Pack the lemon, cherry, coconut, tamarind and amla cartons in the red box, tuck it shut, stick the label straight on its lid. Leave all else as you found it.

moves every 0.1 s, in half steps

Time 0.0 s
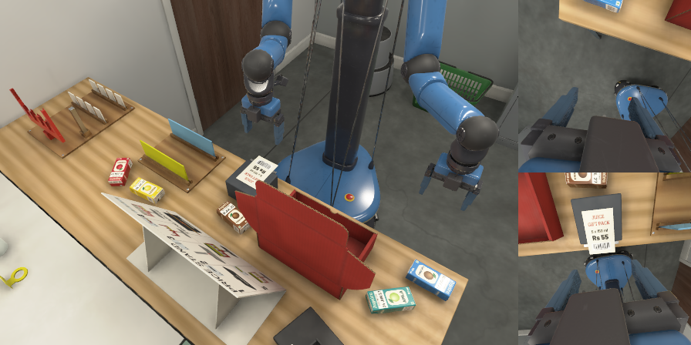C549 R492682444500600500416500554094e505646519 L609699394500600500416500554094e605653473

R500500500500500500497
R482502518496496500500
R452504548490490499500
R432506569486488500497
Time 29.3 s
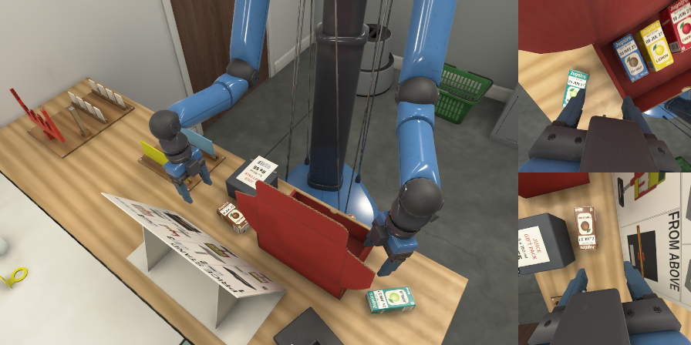C549 R445700409518598488439501421068e479653482 L558702353480598495479500598068e589644434

hold
R502498500500500502500
hold
B500501500
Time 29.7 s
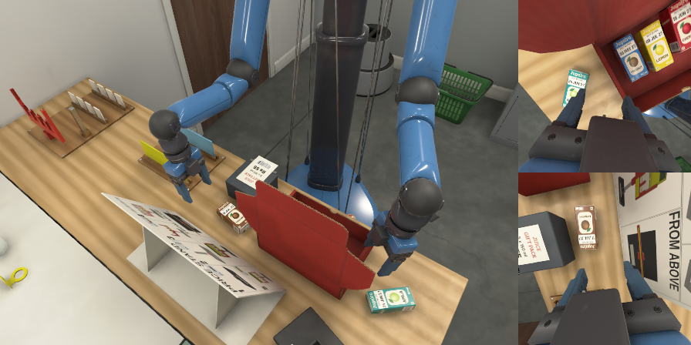C549 R445700409517598488440501420068e479653481 L558702353480598495479500598068e589644434

B502508496
B504522489
B507537481
B509548476
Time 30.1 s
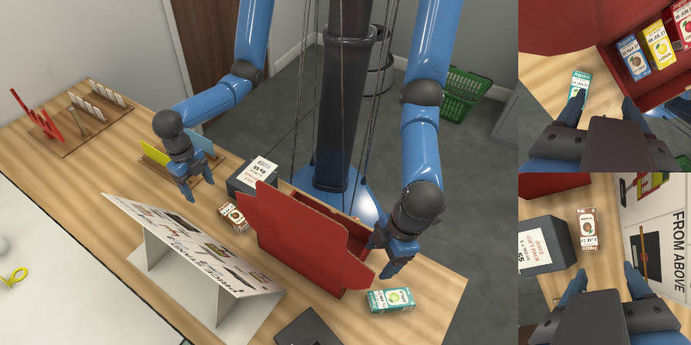C549 R448700409517598487437501422068e486653480 L559701350480598496482501598068e595644429

B510554474
B510554474
B509547476
B507536481
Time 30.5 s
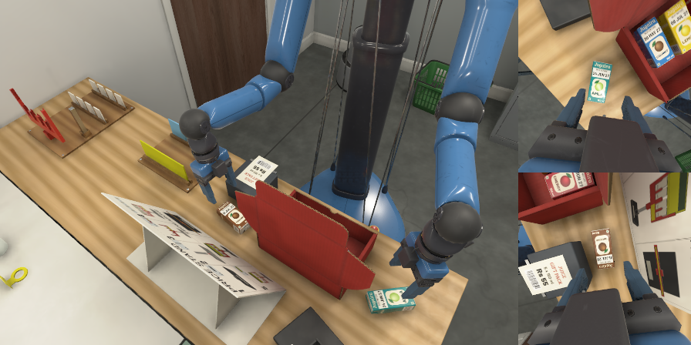C549 R464699406515598486431500427068e505653475 L570702339479598498490500599068e609644416

B504521488
hold
hold
hold
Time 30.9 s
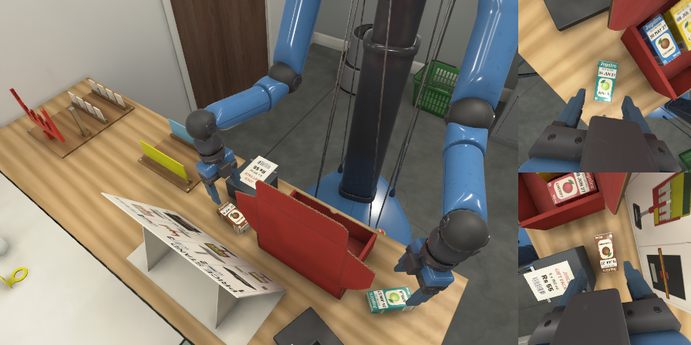C549 R466700406515598486430501429068e509653474 L570702337479598498492500600068e612644412

hold
hold
hold
hold
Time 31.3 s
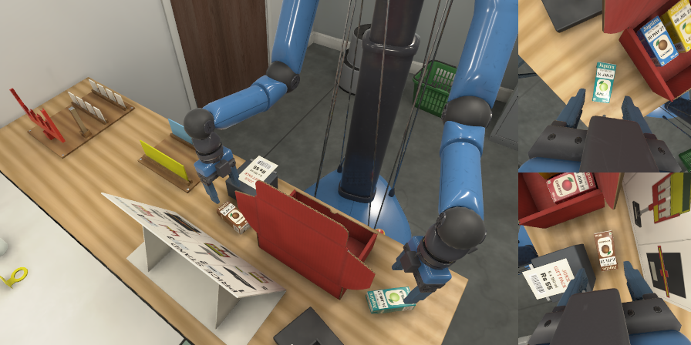C549 R465700406515598486430501429068e509653474 L570702337479598498492500600068e612644412

hold
hold
hold
R503532494500498500500 L488542501500498500497
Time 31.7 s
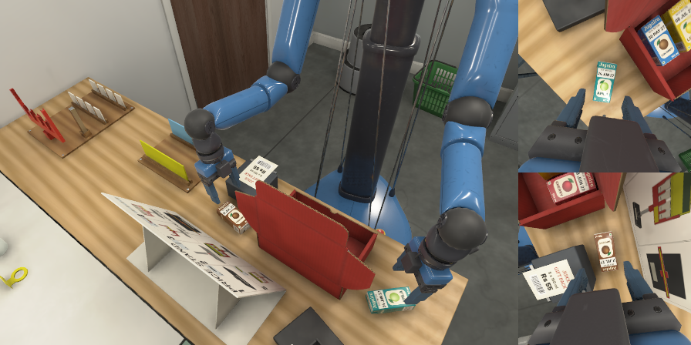C549 R465700406515598486430501429068e509653474 L570702337479598498492500600068e612644412

R508562483500496500497 L478584499500496500500
R508572481 L478594499
R506568483498498502500 L481580496
R509566489 L488548499
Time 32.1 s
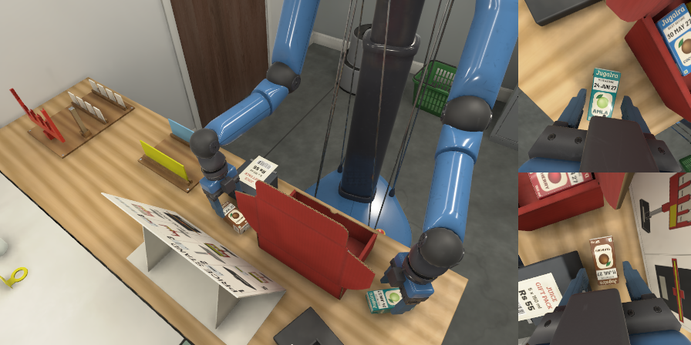C549 R467715403515598486431501427065e509653473 L566720337480598498490500600065e608641409

R509556493498500500497 L496512500500500500497
R506532497
R502510500500500500497 L502498500498498500497
hold
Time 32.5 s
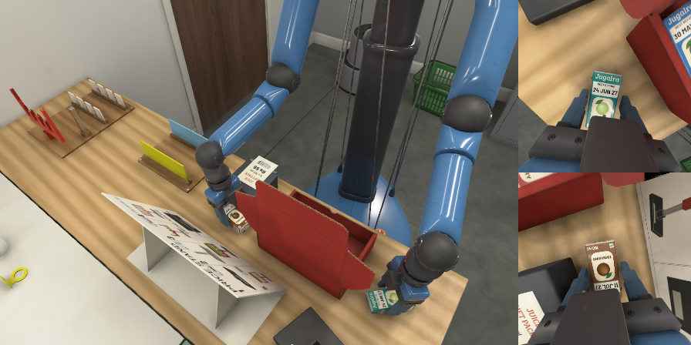C549 R468723402516598486431500427059e508652472 L565722337480598498490500599059e608640408

R500498500500500500497 L500500500500500500497
hold
R500500500500500500497 L500500500500500500497
hold
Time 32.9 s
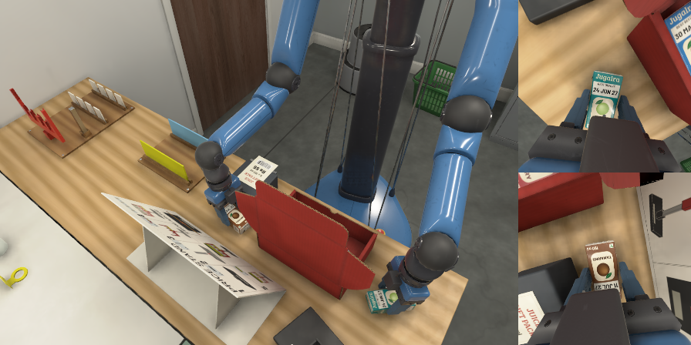C549 R468723402516598486431500427053e508652472 L565722337480598498490500599053e608640408

R500498502500500500497 L500498502500500500497
hold
R500500500500500500497 L500500500500500500497
L500500500
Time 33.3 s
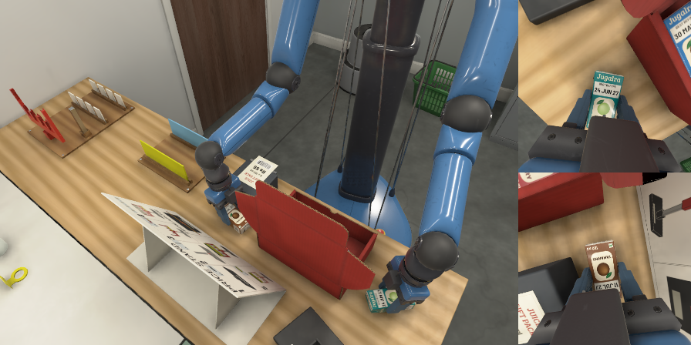C549 R468722402516598486431500427049e508652472 L565722337480598498490500599049e608640408

L500500500500500500497
hold
R500500500500500500497
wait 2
R498456502 L498456502
R495414507498502502500 L495414509500498500500
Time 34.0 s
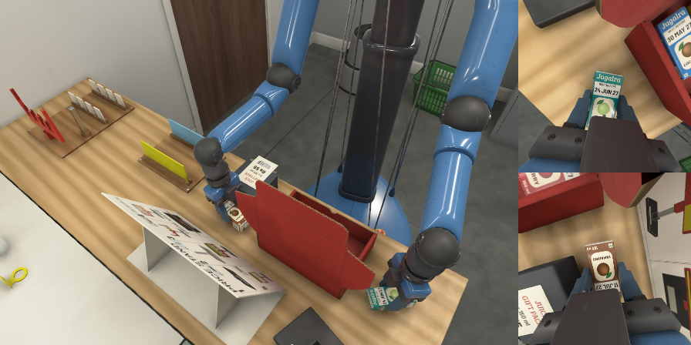C549 R468716402515598486431500427048e509653472 L565716337480598498490500599048e608642409

R486412518492512503500 L487410524500488500500
R480434531488524503500 L479426543500476500500
R476448535487530506500 L470436554500468500500
R480454533485532506500 L463442559500464500500
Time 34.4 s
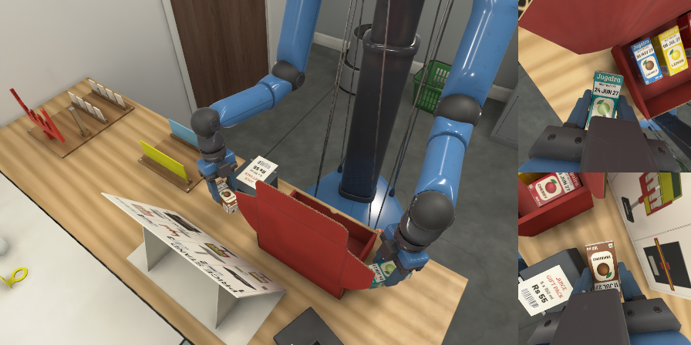C549 R463702408508596475419491441048e512655479 L560700346481598494471501596048e609647419

R500460520485532506500 L456454556500464500500
R525466507486532504500 L452466552500464502500
R538474499492534499500 L448480549500464502500
R542482495497534494500 L441492546502464500500
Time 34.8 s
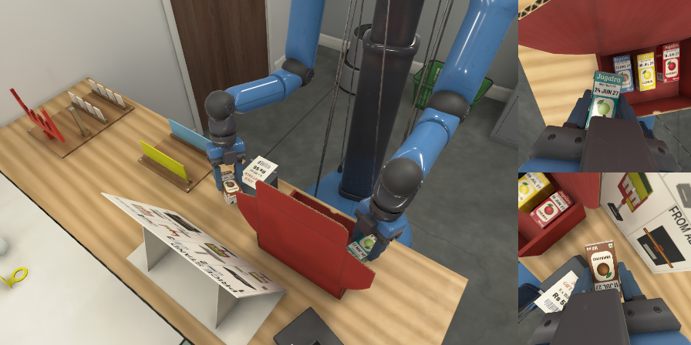C549 R469696410499594466407486465048e520658488 L549694358483598488446500584048e607650427

R545486488499534494500 L431504543502464500500
R551488486497536494500 L422514538500464500500
R560490482497536492500 L422520538500464500500
R566488480497536492500 L428520535500466502500
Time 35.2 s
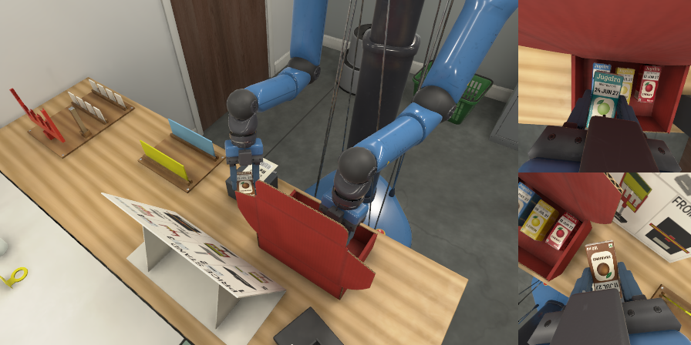C549 R481694406494594466401491491048e525659491 L532698366487598484425500566048e599649429

R572488477499536492500 L456512522500480502500
R574490477499534492500
R576490477497534492500
R578490476497536492500 L504498500500500500500
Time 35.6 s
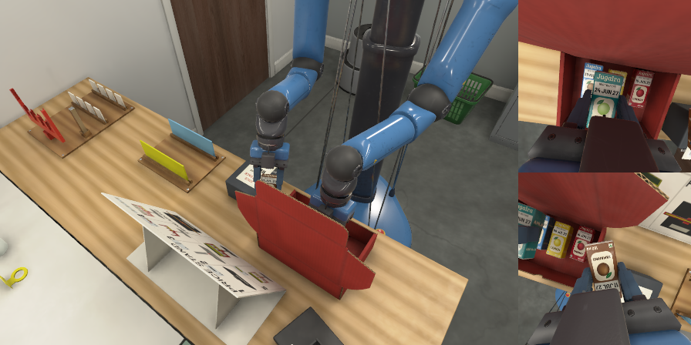C549 R497691401490594467402496518048e528659493 L528699368487598484421500561048e596648430

R576490477497536492500
R568490478497534492500
R543494487499520494500
R514496496500506498500
